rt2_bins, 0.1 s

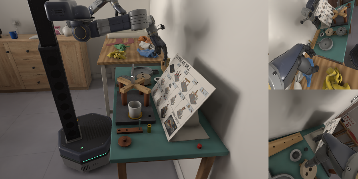R 545 -259 942, 0 -1 -100, 16 -99 1, 90, tips 15 -6 125, 24 100 126, 7 99 126, -10 40 66, -22 39 60. L 442 207 1100, 0 0 -100, -45 89 0, 40, tips 15 -19 124, 24 -74 125, 7 -74 125, -10 -40 66, -21 -39 60. Base. Camera -42 -1138 1301, 35 78 -51, 91 -41 -1

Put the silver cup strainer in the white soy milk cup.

0 131 130 108 128 128 121 16 128 128 128 128 128 128 128 128 128 128 128 128 128 128 128 128 128 128 128 128 128 149 128 128 128 128 128 128 128 128 128 128 128 128 128 128 128 128 128 128
